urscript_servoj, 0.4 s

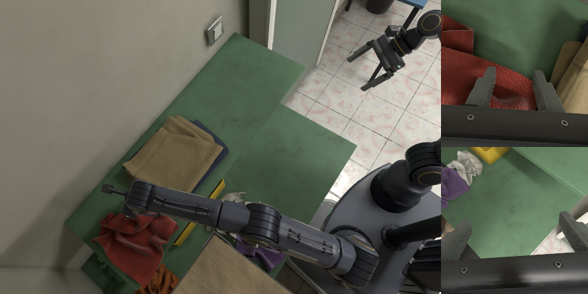R joints -30 -11 -41 100 16 68 -75, 403 -267 1255, 41 58 -71, 82 -57 0, 110. L joints 13 49 -29 30 7 63 -5, 684 539 1158, 46 23 -86, 44 -90 0, 46. Torso joints 591. Base. Camera 256 427 2070, 34 -22 -91, -71 -69 -10
servoj([-0.5213, -0.1944, -0.7212, 1.7483, 0.2863, 1.1920, -1.3141]) # right
rq_move(0) # right
servoj([0.2279, 0.8613, -0.5118, 0.5197, 0.1278, 1.0978, -0.0822]) # left
rq_move(148) # left
set_torso([0.591])
set_base([0.000, 0.000, 0.0000])

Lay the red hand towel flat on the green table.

servoj([0.2238, 0.8550, -0.5057, 0.5830, 0.1282, 1.0424, -0.0991]) # left
set_base([0.000, 0.000, -0.0001])
